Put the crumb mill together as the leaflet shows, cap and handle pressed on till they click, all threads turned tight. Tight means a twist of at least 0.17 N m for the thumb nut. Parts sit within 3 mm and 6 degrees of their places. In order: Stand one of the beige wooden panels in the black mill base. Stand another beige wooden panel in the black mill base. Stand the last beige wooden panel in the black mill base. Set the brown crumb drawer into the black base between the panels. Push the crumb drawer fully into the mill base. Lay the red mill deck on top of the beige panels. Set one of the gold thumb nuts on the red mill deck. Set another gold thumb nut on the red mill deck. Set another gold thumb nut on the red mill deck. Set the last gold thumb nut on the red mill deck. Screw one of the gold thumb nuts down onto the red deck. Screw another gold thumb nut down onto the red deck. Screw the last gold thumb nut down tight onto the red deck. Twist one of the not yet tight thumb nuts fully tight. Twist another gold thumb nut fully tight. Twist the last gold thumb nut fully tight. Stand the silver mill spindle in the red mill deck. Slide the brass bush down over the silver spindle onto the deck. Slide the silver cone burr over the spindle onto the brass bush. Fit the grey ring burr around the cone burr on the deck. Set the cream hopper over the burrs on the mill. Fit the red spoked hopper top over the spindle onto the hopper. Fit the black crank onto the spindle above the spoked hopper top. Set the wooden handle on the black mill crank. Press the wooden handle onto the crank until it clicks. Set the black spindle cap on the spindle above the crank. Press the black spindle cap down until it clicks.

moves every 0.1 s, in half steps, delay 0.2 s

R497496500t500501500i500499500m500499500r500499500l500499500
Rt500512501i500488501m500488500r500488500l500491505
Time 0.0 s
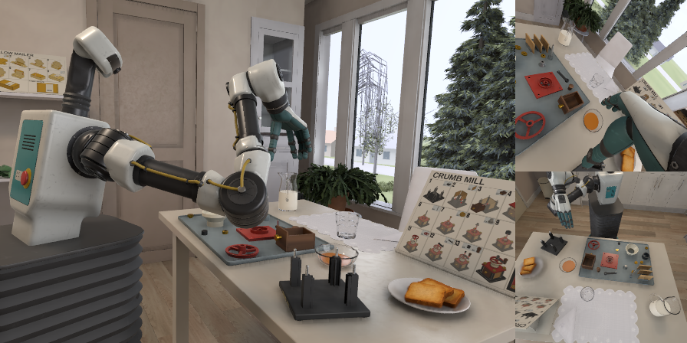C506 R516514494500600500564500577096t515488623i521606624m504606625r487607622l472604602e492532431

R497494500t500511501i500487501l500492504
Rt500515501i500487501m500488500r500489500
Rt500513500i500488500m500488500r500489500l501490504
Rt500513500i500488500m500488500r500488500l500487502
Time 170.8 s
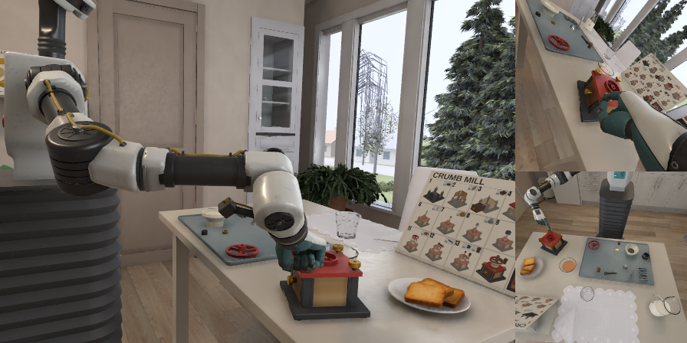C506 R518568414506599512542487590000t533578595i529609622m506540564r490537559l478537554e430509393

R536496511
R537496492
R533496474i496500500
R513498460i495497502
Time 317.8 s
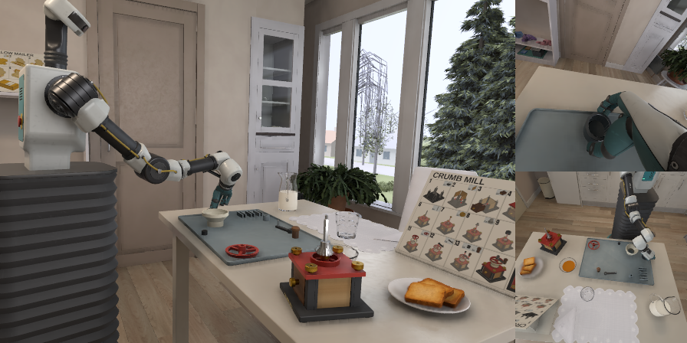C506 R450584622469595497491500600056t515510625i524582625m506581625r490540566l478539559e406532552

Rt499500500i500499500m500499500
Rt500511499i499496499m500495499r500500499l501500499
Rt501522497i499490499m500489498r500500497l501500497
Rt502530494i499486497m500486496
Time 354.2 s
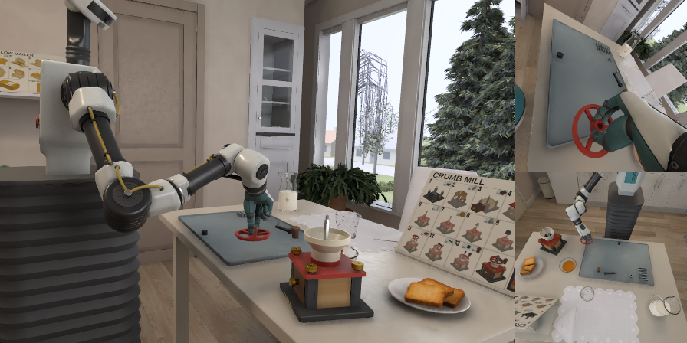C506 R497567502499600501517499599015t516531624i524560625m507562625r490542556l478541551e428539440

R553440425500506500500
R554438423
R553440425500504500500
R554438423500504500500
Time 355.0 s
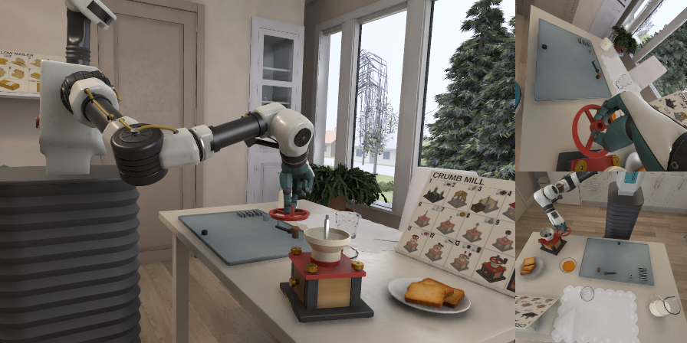C506 R521543470499600502523499597015t516531624i524560625m507562625r490543556l478541551e442509424

R553442425499504502500
R546456434499504502500
R540472443498504499500
R529490455498502499500
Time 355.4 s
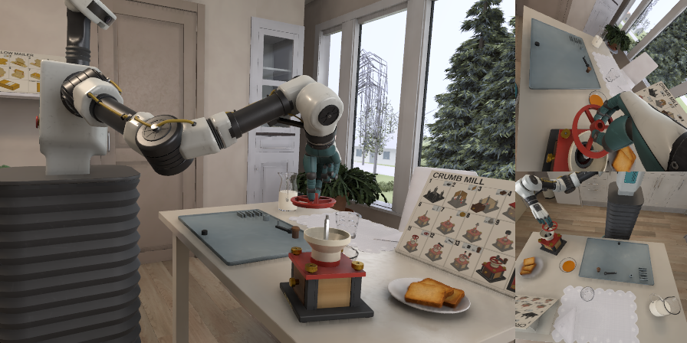C506 R533532453498600502526498596015t516531624i524560625m507562625r490543556l478541551e452505432

R514516473
R501532491497500500500
R496524499
hold
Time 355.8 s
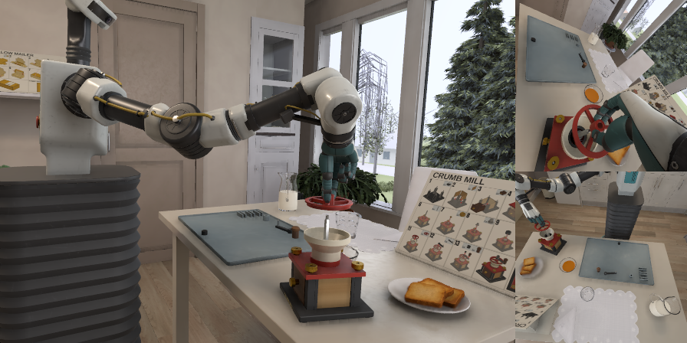C506 R539533445498600503527498596015t516531624i524560625m507562625r490543556l478541551e461498442

hold
hold
hold
hold
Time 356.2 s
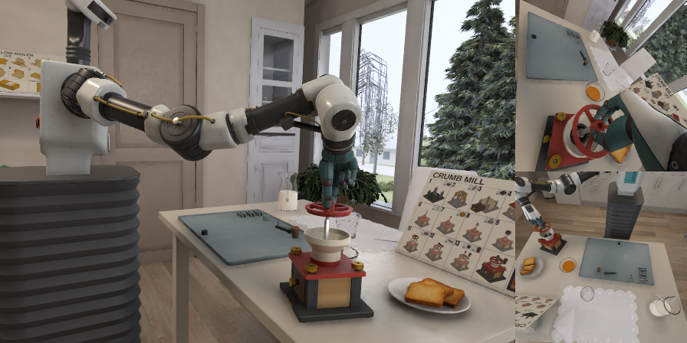C506 R539535445498600502527499596015t516531624i524560625m507562625r490543556l478541551e461499443

R493494503
hold
R492494501
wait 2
R494504501502502501500
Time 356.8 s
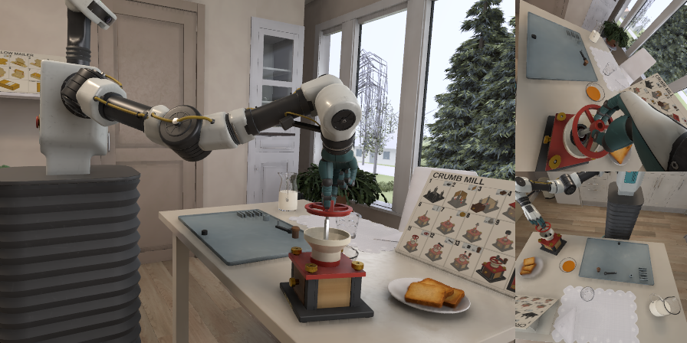C506 R538535445498600502527499596015t516531624i524560625m507562625r490543556l478541551e461500442

R493514500502502504500
R493520503t502514496m499493498
R493520503
R494526501
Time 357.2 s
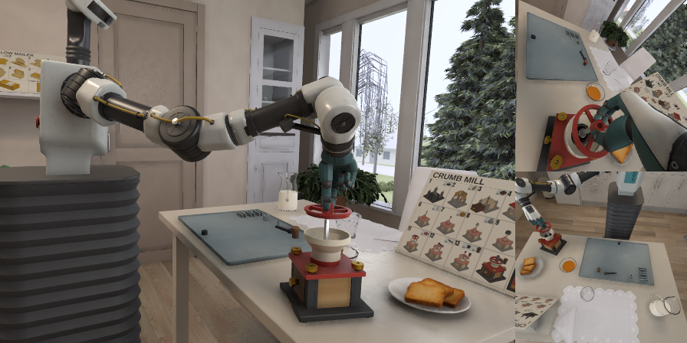C506 R538537445497600503528498596015t516531624i524560625m507562625r490543556l478541551e461500443

R497532500
R496530502
R496522502
R494518501
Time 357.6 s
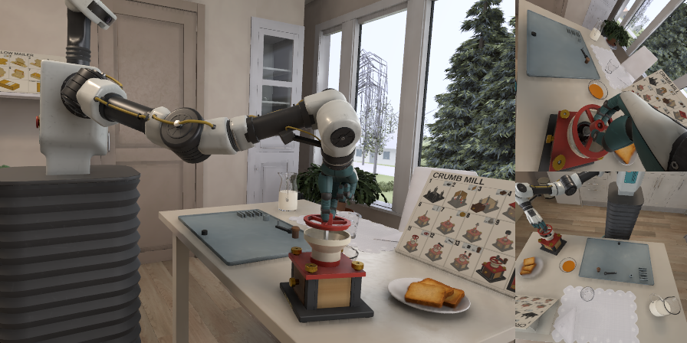C506 R538543445496600503528498596015t516531624i524560625m506562625r490543556l478541551e461501444

R493514503
R493508503
hold
hold
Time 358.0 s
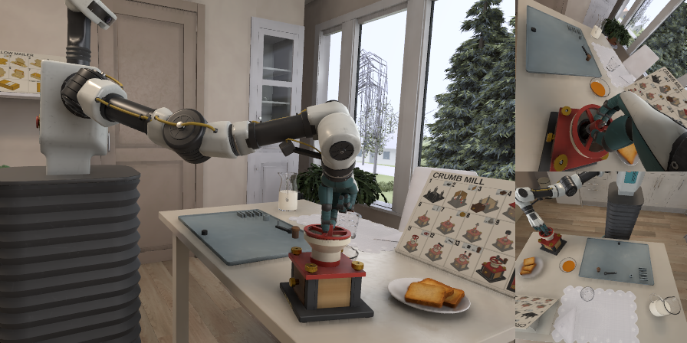C506 R539548445496600503528498596015t517531624i524560625m506562625r490543556l478541551e462501446

Rt500514496
Rt500511497i499494498m500495498
Rt500504499i500498499m500498499
R493494503t500499500i500501500m500501500
Rt500497500i500503500m500503500
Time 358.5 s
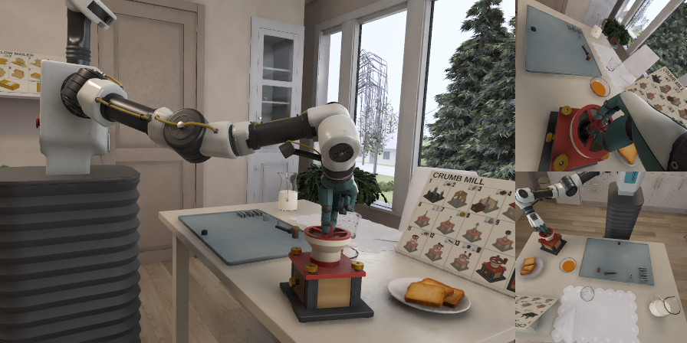C506 R539549445496600503528498596015t516531624i524560625m506561625r490543556l478541551e462501446

R492490501t500495500i500505500m500505500
R492476501t499487500i501515500m500514500r500498504l500500503
R493458503t499490500i500513500m500512500r500499504l500499503
R493444503i499509500m500508500r500498507l501498506
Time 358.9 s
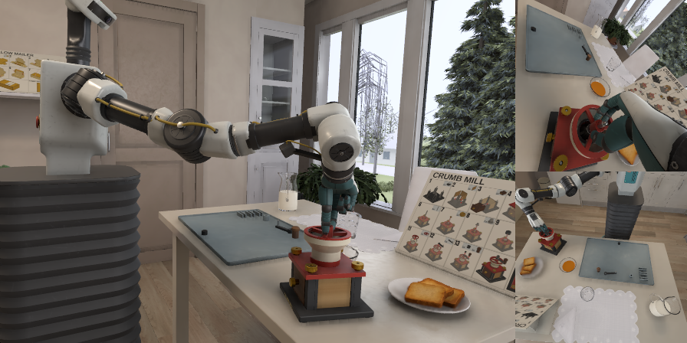C506 R539548445496600503528498596021t516528624i524563625m506564625r490543556l478541551e462501446

R493436503i499502500l500499503
R493442503r500500504
R493456503r500500502l500500502
R494474501r500500502
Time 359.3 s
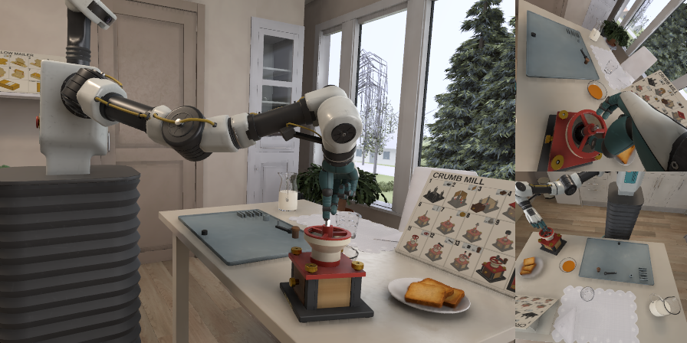C506 R539539445496600503528498596042t515518624i524576625m506576625r490541562l478540556e462499444

Rt500501500
R493496503r500500502l500500502
hold
Rl501500501
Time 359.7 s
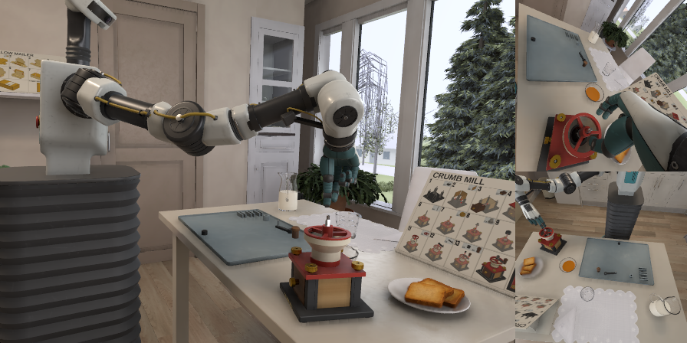C506 R539533445496600503528498596043t515518624i524576626m506576625r490541565l478540558e462497444

hold
Rl501499500 B500499504
B499497510
B498494518
B497492525
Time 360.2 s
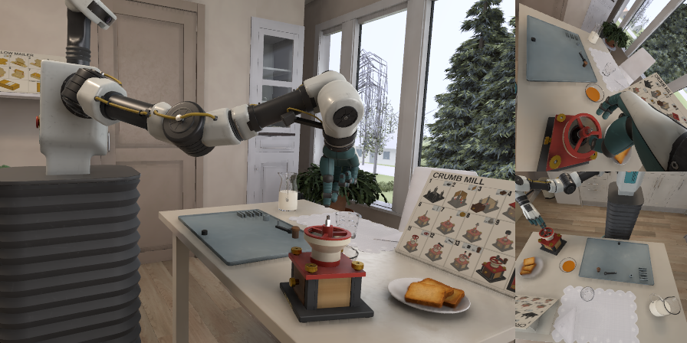C506 R539533445496600503528498596042t515518624i524576626m506576625r490541566l479539559e463497444

B496490533
B496488540
B495485545
B494483551
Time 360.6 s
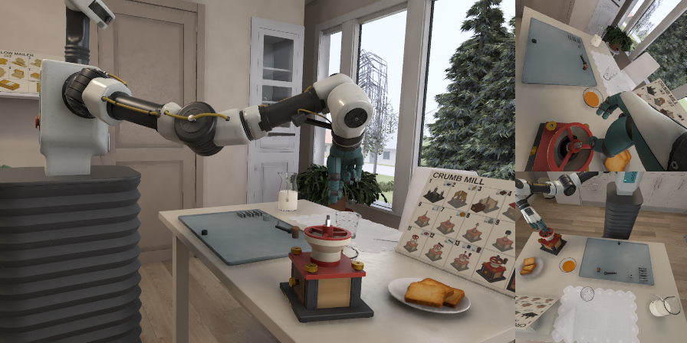C506 R544533455496600502521498598042t515518624i524576626m506576625r490541566l479539559e468497449

B494482558
B494481563
B494479568
B493477571
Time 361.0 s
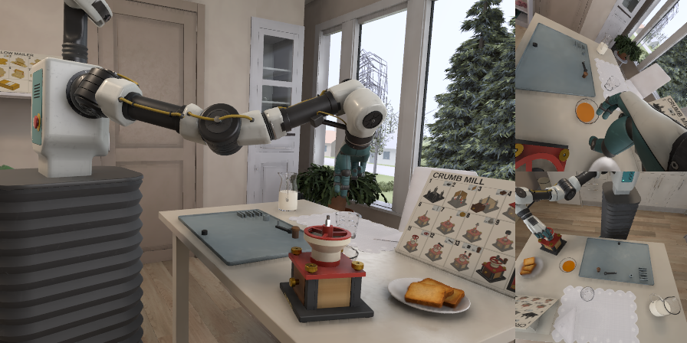C506 R553533476496600502505498600042t515518624i524576626m506576625r490541566l479539559e479497458

B493476575
B493475578
B492475580
B492474583
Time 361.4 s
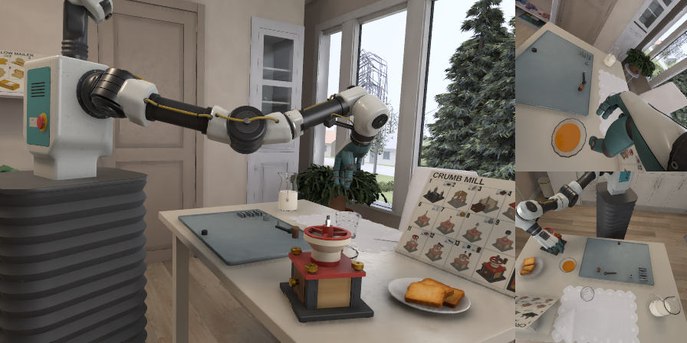C506 R560533509495600501484498599042t515518624i524576626m506576625r490541566l479539559e491497475

B492474584
B492473584
B492473583
B493474583
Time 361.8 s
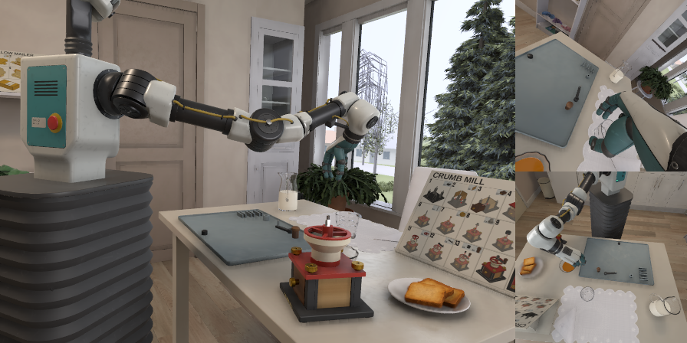C506 R559533546495600500460498592042t515518624i524576626m506576625r490541566l479539559e501497497

B493475580
B493475578
B493477574
B493478572
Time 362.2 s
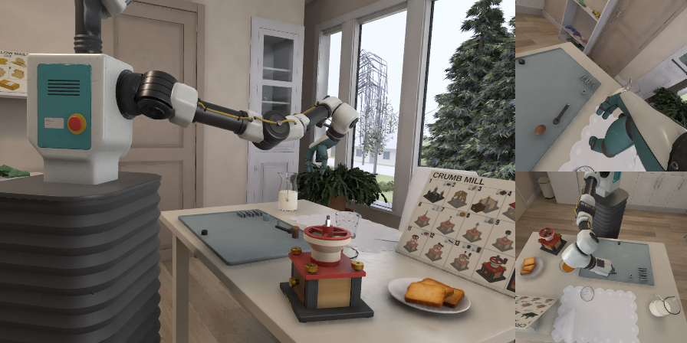C506 R548533583496600499438498579042t515518624i524576626m506576625r490541566l479539559e504497521

B493479567
B493480563
B494482557
B495484550
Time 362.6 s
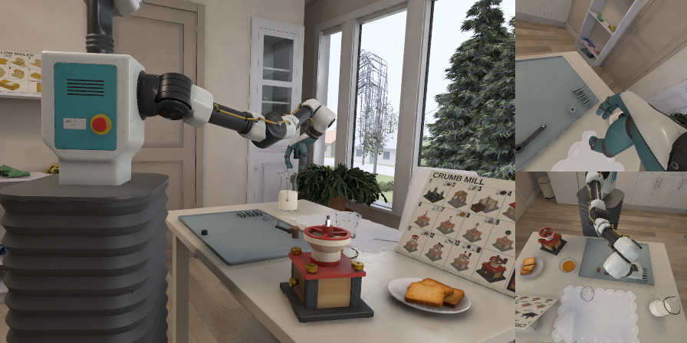C506 R532533612496600498423499563042t515518624i524576626m506576625r490541566l479539559e503497541

B496486545
B496488538
B496490532
B497493525
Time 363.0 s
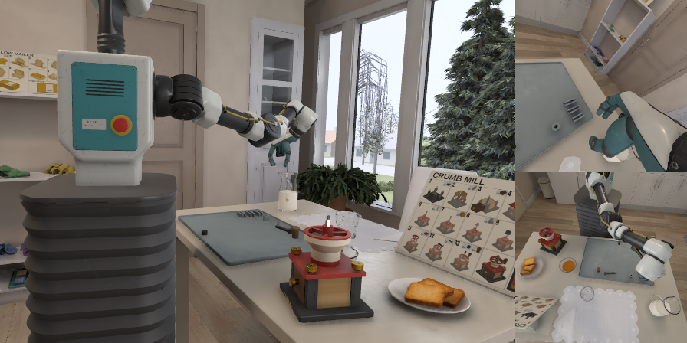C506 R517533630496600497414498550042t515518624i524576626m506576625r490541566l479539559e499497556

B498495517
B499497510
hold
hold
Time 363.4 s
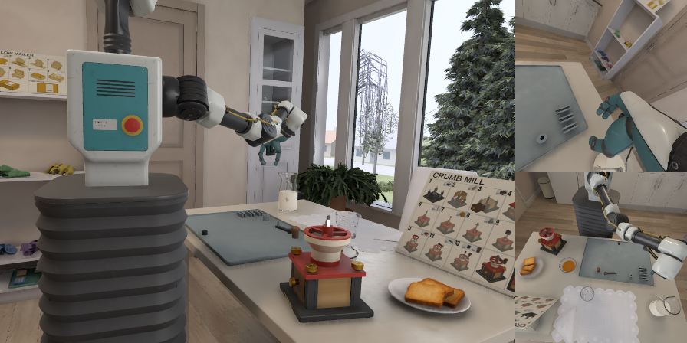C506 R508533638497600497410499543042t515518624i524576626m506576625r490541566l479539559e496497563

hold
Rt500499500i500501500m501499500
Rt500494501i499507501m500492496
Rt499484502i496518502m499476481
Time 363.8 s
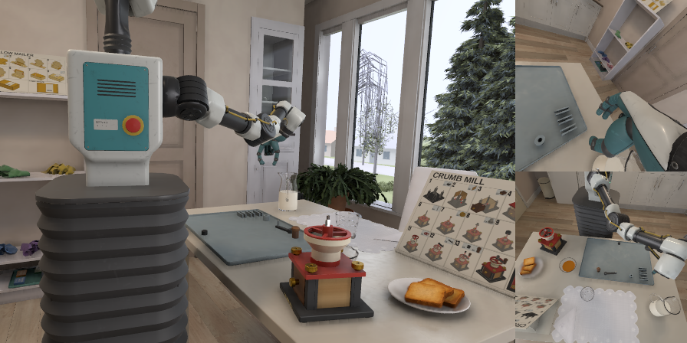C506 R507533639497600497410499543042t515518624i524576626m506576625r490541566l479539559e495497563

Rt500476500i494524499m499472465
Rt500476498i494522497m500479459
Ri495513496m501490469
Rt500492498i497506498
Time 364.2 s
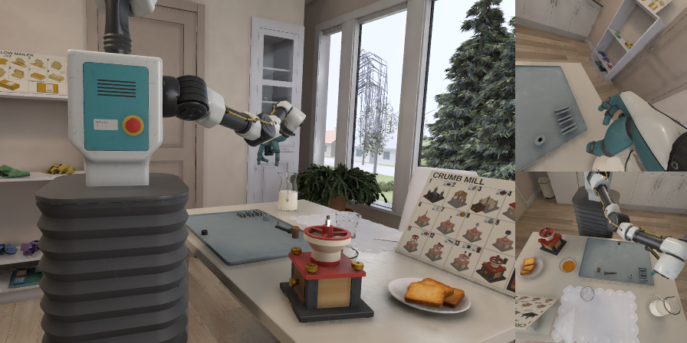C506 R507533639497600497410498543050t515508626i522589628m505559614r490541566l479539559e496497563

Rt500497499m501498493
Rm500500497
hold
hold
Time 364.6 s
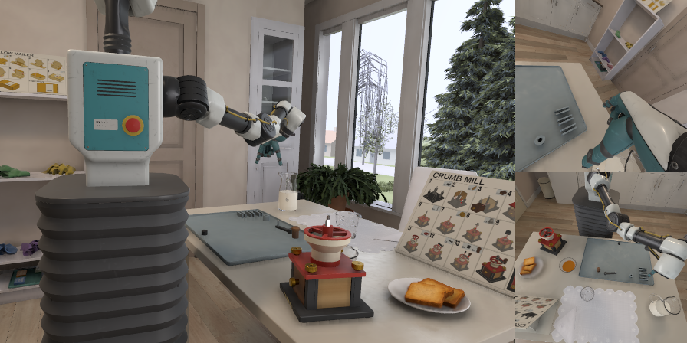C506 R507533639497600497410498543069t515488623i515603625m506543576r490541566l479539559e496497563

R502510477500490500500t500515502i500489501
R507526459501480498500t500517500i500488501
R514542442501472498500t500515498i500488499
R517548431501468498500t500509493i500490491
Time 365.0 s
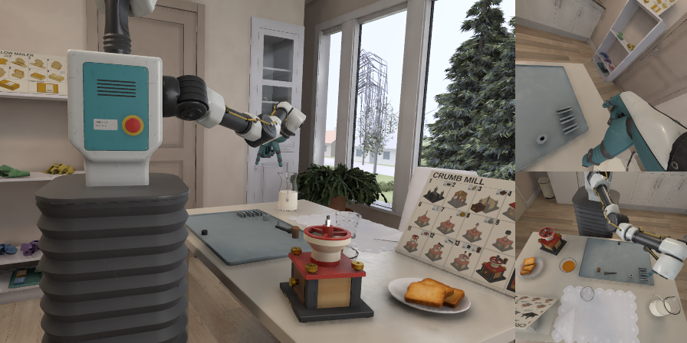C506 R507535637497600497408499538061t515495624i515598626m506544574r490541566l479539559e496498563

R517554427502464501500t501511486i500488484
R518554425502464501500t501510485i501489484
R517554427500464500500t501511489i501491490
R517552427501464498500t499503497i500499499m500500499r500500499
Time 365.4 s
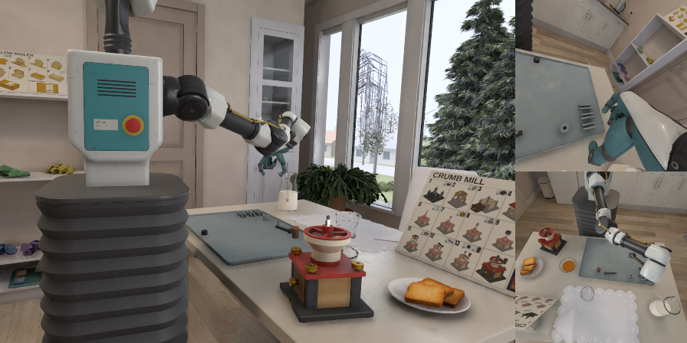C506 R511546623498600497401499515035t516512615i515581614m506544574r490541566l479539559e505504553

R517554427502462501500t500502498i500498499m501500500r500499500
R518554425502462501500t500502499i500498499
R517554427500464500500t501506497i501493497m500500498r500500498l500501499
R519554428501464498500t500501499i500499499m499500500r499500500l500501500
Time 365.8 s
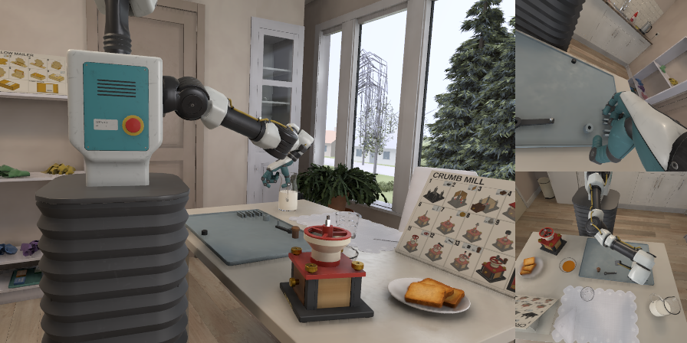C506 R516559609499600498401499488027t516518607i516576608m506544574r490540566l479539559e513505542

R518554429503464500500t500503499i500497499m500500499r500500499l500500499
R517554427502464501500t500498501i500502501m500500501r500500501l500500501
R518552429500464500500
R515548433500466500500m500500501
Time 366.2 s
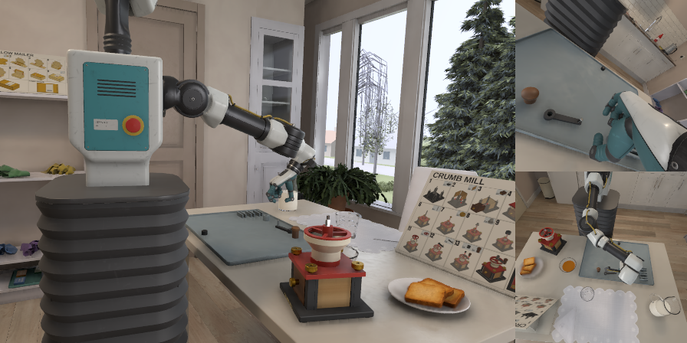C506 R520571594500600500408500462021t516521606i517572607m506544573r490540565l479539559e518505534

R513540443500470500500
R510528458500478500500
R504514476500488500500
hold
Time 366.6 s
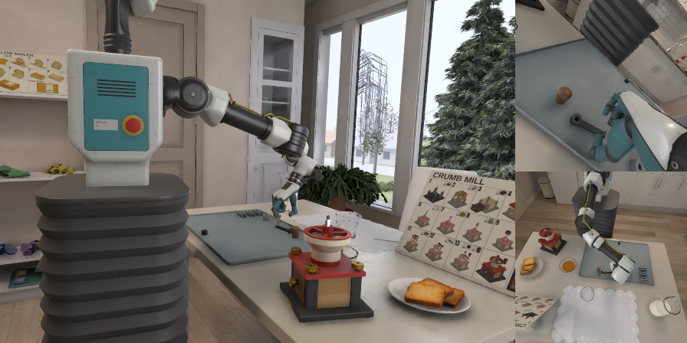C506 R524581582500600500419500442023t516520607i517573608m506544574r490540566l479539559e521504529

hold
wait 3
R498496499
R497496500
hold
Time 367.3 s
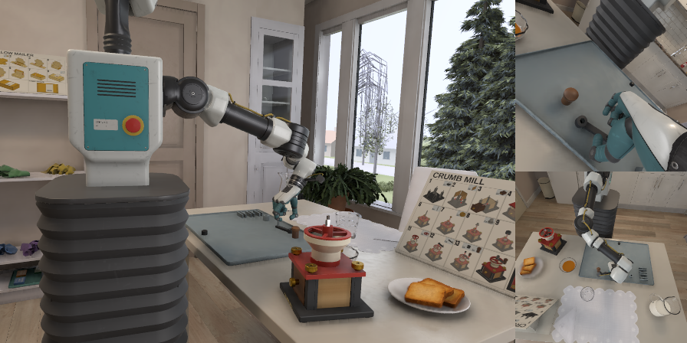C506 R524583580500600500421500439024t516520607i517573608m506544574r490540566l479539559e522504528

hold
hold
R498510496t500505500i500495500
R498524496
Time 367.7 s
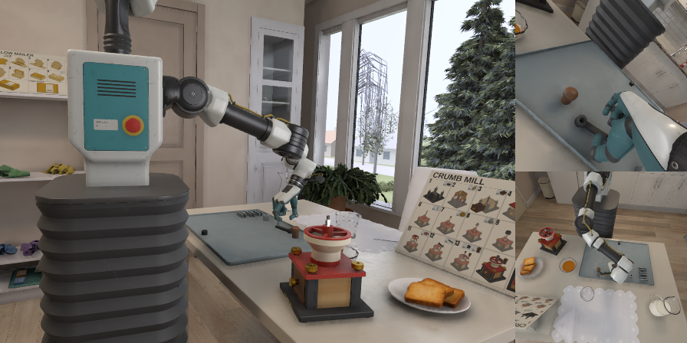C506 R524583580500600500421500439024t516520607i517573608m506544574r490540566l479539559e521505528

R497536498i500495500
R497536498501500498500t501503500i501495500
R497528498i501495500
R497516498t500497500i501495500
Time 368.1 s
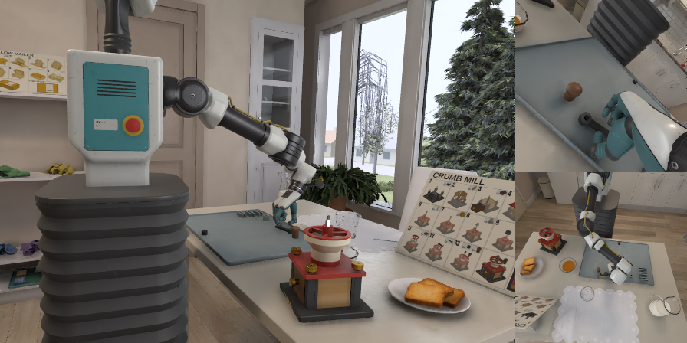C506 R524589580499600500421499439016t516524607i517568608m506544574r490540566l479539559e518511529

Ri500495500
R498498496i500495500
Ri501495500
Ri501495500
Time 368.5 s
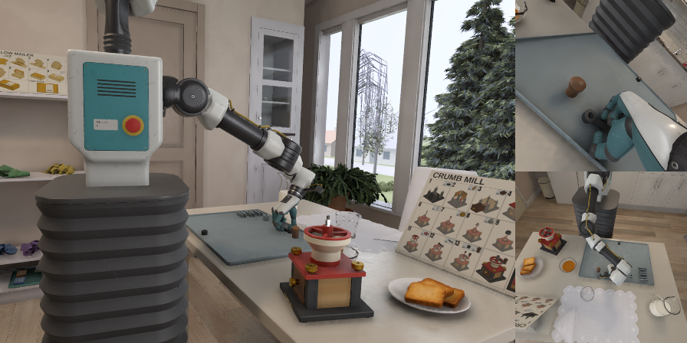C506 R524593580500600500421500439014t517523607i518562608m506544574r490540566l479539559e516515529

Ri500495500
Ri500495500
Rt500501499i500499499
Rt501504499i501498498m500500498r500500498l500500498
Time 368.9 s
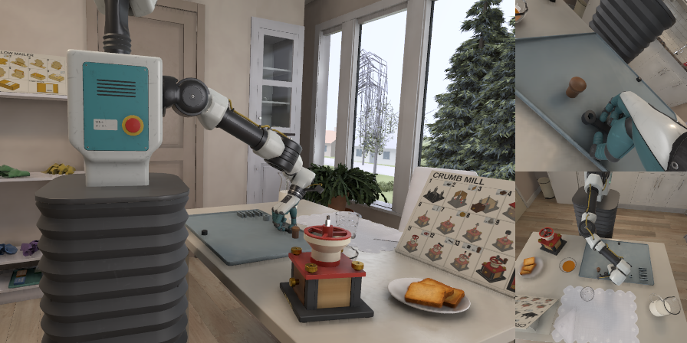C506 R524593580500600500421500439012t516523607i518557608m506544574r490540566l479539559e516515529

Rt501509498i501494496m500500497r500500497
Rt501510498i501492496m500500497l501500497
Rt501509498i501492497m500500497r500500497l501501497
R497494498t501507497i502491496m500500497r500500497
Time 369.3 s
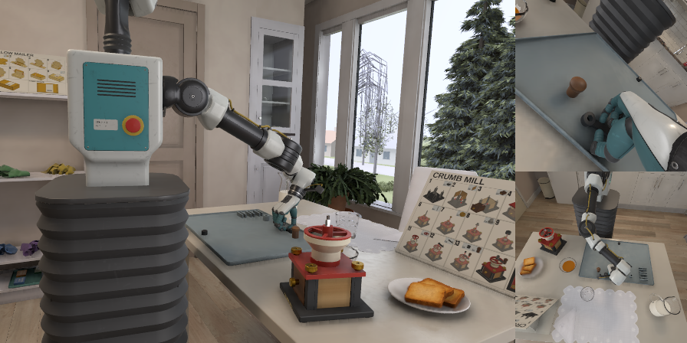C506 R524593580500600500421500439005t517528606i519554606m506544572r490540564l478539558e516515529

Ri502490495m500500497l500500498
Ri502489494m500500497r500500497l500500498
Rt499505496i500490494m500500497l500500498
hold
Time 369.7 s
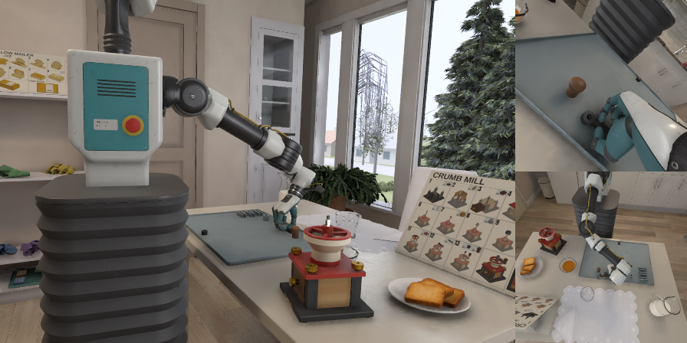C506 R524592580500600500421500439003t519531607i521555608m506544568r490540561l479540555e516515529

Rm500500497r500501498l500501498
hold
R497496498
R497482498m500501498r499501498l500501499
R497468498
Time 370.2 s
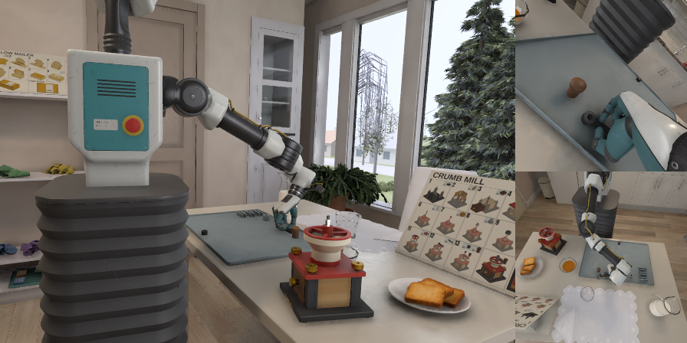C506 R525592580500600500421500439003t517532607i518556609m507544565r490541558l478541552e516515529

R497460498
R497462498i502489493r500502499
R498474496
R500486497
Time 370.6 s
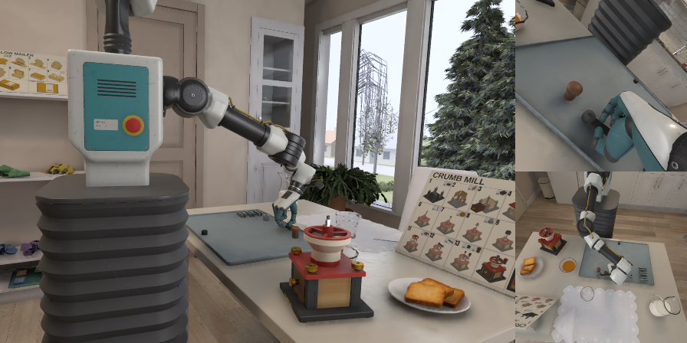C506 R524588580500600500421500439003t518532608i519556609m506545563r490542556l478542551e519510528

hold
hold
R497480498
R497464498
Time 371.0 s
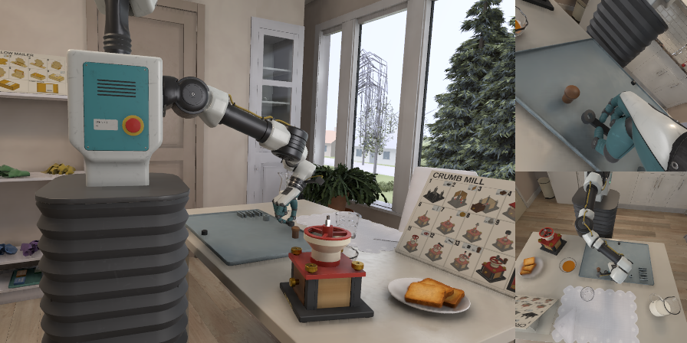C506 R524585580500600500421500439003t518532608i519556609m506545563r490543556l478542551e521507528

R498458496
R498464496
R498476496
R497488498
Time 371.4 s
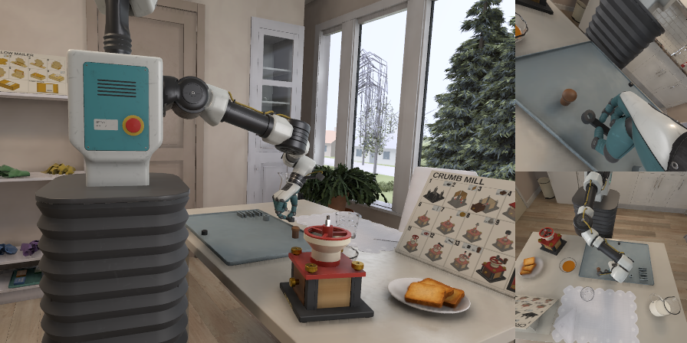C506 R524580580500600500421500439003t518532608i519556609m506545563r490543556l478542551e523500528

hold
Rt498504495
R498494496
R498482496e498500499
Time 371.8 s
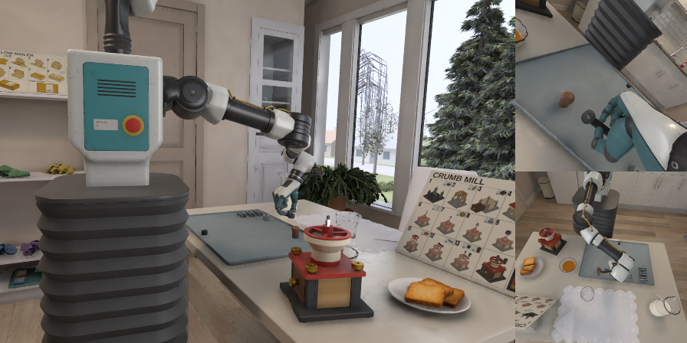C506 R524578580500600500421500439003t518532608i519556609m506545563r490543556l478542551e524497528

R498466496e498488496
R498452496e496478495
R498452496e495480494
R498460496e493486495
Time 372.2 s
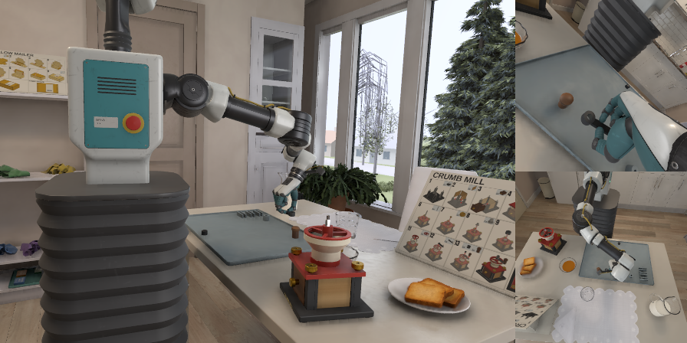C506 R524575581500600500421500439004t517531607i519556609m506545563r490543556l478542551e524494528

R496478495e496498499
R498494496
hold
Rt499504496i503488492
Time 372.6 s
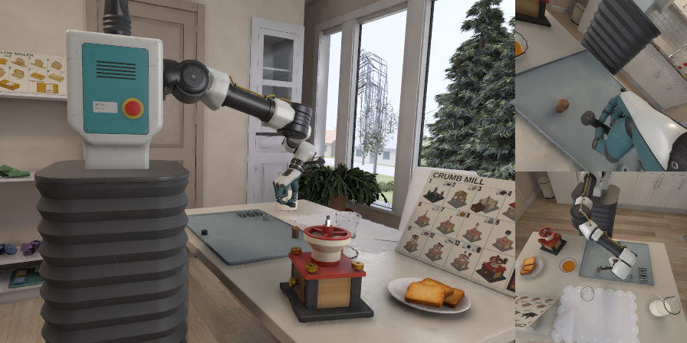C506 R524567580500600500421500439004t517531607i519556609m506545563r490543556l478542551e523489527

hold
hold
B500501498
B502503492
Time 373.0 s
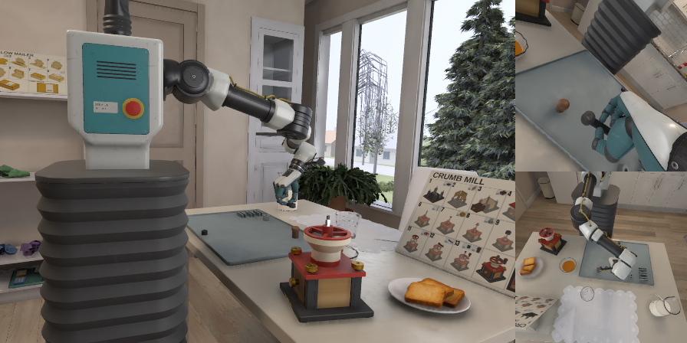C506 R524568580500600500421500439004t517531607i518556609m506545563r490543556l478542551e523490527

B503506484
B505510476
B506513469
B508516462
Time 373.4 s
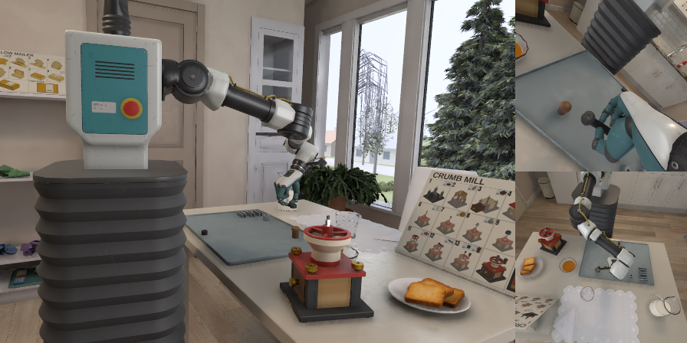C506 R526568578500600500419500441004t517531607i518556609m507545563r490543556l478542551e523490524

B510518455
B511521448
B512523443
B514525438
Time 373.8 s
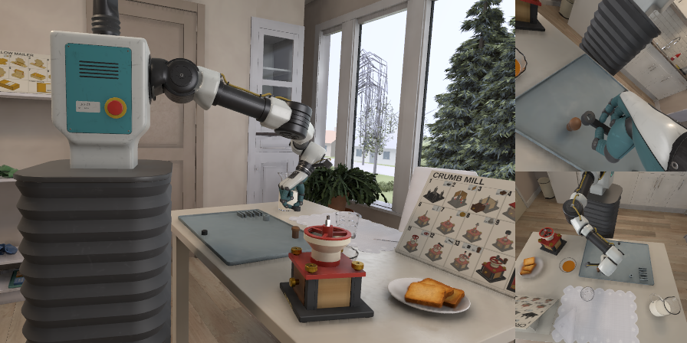C506 R528568567500600500414500449004t517531607i518556609m506545563r490543556l478542551e520489512

B515526433
B516528427
Rt498504497 B517529425
B518531422
